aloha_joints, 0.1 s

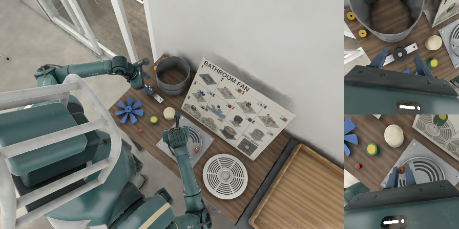R joints 21 19 -54 116 -152 84 6, 364 17 61, 25 39 -89, 83 -56 -1, 19. L joints 13 58 -26 120 -125 70 6, 428 261 103, 38 -25 -89, -55 -83 0, 71. Torso joints 452. Base. Camera 155 -243 1051, 24 30 -92, 73 -68 -4
[0.220, 1.016, -0.450, 2.093, -2.176, 1.214, 0.098, 0.65, 0.371, 0.327, -0.937, 2.023, -2.660, 1.459, 0.104, 0.17, 0.452, 0.000, 0.000, 0.000]

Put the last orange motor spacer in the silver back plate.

[0.220, 1.016, -0.451, 2.093, -2.177, 1.214, 0.098, 0.65, 0.368, 0.327, -0.944, 2.018, -2.673, 1.453, 0.104, 0.00, 0.452, 0.000, 0.000, 0.000]
